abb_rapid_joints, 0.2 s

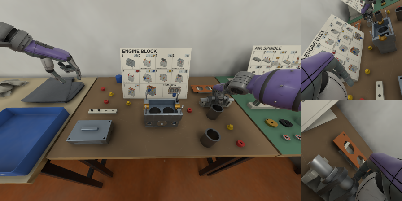R joints 125 60 -117 89 52 -46 45, 609 -391 846, 0 -28 -96, 100 1 0, 29, tips 15 16 125, 15 77 125, 6 43 74, -10 40 66. L joints 117 67 -68 84 111 -81 -41, 531 323 1042, 0 0 -100, -50 86 0, 24, tips 15 -20 124, 15 -74 126, 6 -44 74, -10 -40 66. Torso joints 383. Base. Head 0 45. Camera 182 0 1265, 71 0 -71, 0 -100 0
T_ROB_R: MoveAbsJ [124.8,59.8,-117.1,88.6,52.1,-46.0,45.3], vmax, fine, tool0;
T_ROB_R: g_MoveTo 29.5;
T_ROB_R: Set_thumb [15.0,16.0,124.7];
T_ROB_R: Set_index [15.4,77.5,125.4];
T_ROB_R: Set_middle [6.2,43.5,74.2];
T_ROB_R: Set_ring [-9.8,40.2,66.5];
T_ROB_L: MoveAbsJ [116.5,67.0,-68.3,84.1,111.5,-81.0,-41.4], vmax, fine, tool0;
T_ROB_L: g_MoveTo 23.8;
T_ROB_L: Set_thumb [14.9,-19.9,124.4];
T_ROB_L: Set_index [15.5,-73.7,125.6];
T_ROB_L: Set_middle [6.3,-43.7,74.2];
T_ROB_L: Set_ring [-10.1,-40.1,65.7];
Set_torso [383.4];
Set_base [0.0,0.0,0.0];
Set_head [0.0,45.0];

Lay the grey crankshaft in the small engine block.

T_ROB_R: MoveAbsJ [124.4,59.7,-117.0,88.4,51.7,-45.7,45.5], vmax, fine, tool0;
T_ROB_R: g_MoveTo 29.4;
T_ROB_R: Set_thumb [14.9,16.2,124.7];
T_ROB_R: Set_index [15.4,77.7,125.4];
T_ROB_R: Set_middle [6.1,43.7,74.8];
T_ROB_R: Set_ring [-9.8,40.9,66.0];
T_ROB_L: g_MoveTo 24.0;
T_ROB_L: Set_thumb [15.0,-19.2,124.4];
T_ROB_L: Set_index [15.4,-73.4,125.6];
T_ROB_L: Set_middle [6.1,-43.7,73.7];
T_ROB_L: Set_ring [-10.1,-40.0,65.7];
Set_head [0.0,44.9];
